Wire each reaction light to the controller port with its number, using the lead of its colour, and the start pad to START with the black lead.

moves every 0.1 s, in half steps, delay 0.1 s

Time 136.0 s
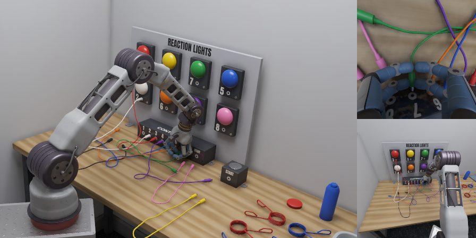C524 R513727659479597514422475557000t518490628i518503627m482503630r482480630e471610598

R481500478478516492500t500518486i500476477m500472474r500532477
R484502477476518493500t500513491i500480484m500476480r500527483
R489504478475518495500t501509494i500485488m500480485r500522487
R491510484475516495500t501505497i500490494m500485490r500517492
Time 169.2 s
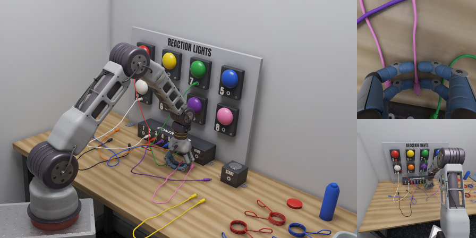C524 R519733642500600500408500540003t518490630i518509630m482514630r482486631e468605595

Rt500504500i500495500
Rt500504500i500495500
Ri500495500
Rt500503497i500494496m500494497r500506497
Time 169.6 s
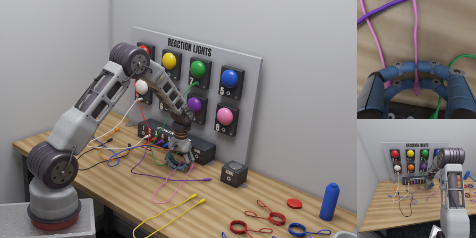C524 R519733642500600500408500540000t518492631i518508631m482514631r482486631e468605595

Rt500512491i500481486m500481488r500519488
Rt500519484i500472475m500472478r500528478
R500500500t500520483i500470473m500471477r500530476
R498484499503506507500
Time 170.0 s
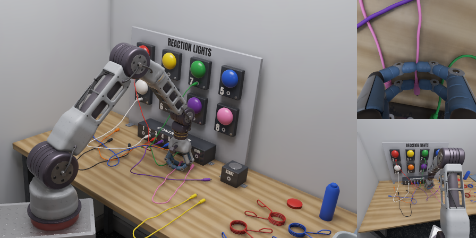C524 R519733642500600500408500540000t518494629i518506629m482511628r482489628e468605595

R497466501506512512500r500529478
R498454503510520517500
R497456508511522520500
R499472512512522521500t500520484
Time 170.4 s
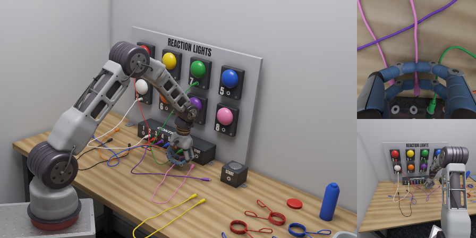C524 R518725643490599507415488551000t518494629i518506629m482511628r482489628e469603591

R501492516512522521500
R503510517510518517500
R506518516509514511500
R506512509505508506500
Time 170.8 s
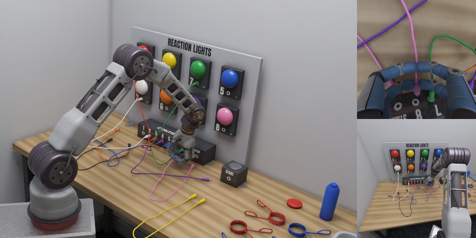C524 R518726646480596517424474560000t518494629i518506629m482511628r482489628e473606590

hold
R500500500
hold
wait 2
R508502510
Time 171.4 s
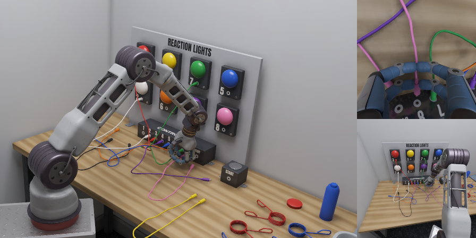C524 R518726647479596518425472561000t518494629i518506629m482511628r482489628e474606590

R514504519500502500500
R516504523
R514502519
R511500515
